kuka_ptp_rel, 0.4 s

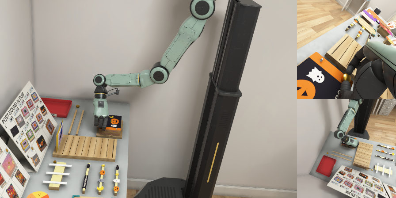R joints 13 17 60 36 -91 -113, 508 17 49, -1 3 -100, -9 100 3, 7, tips 22 37 128, 24 73 130, 8 53 82, -14 48 73. Torso joints 805. Base. Camera 451 1596 1071, -10 -88 -46, -99 5 12

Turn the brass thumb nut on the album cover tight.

PTP_REL {A1 1.93, A2 -12.54, A3 16.45, A4 2.29, A5 17.90, A6 28.81}
GRIP(0.0)
SET_middle({middle_x 0.0, middle_y 0.1, middle_z -2.9})
SET_ring({ring_x 0.0, ring_y 1.4, ring_z -3.4})
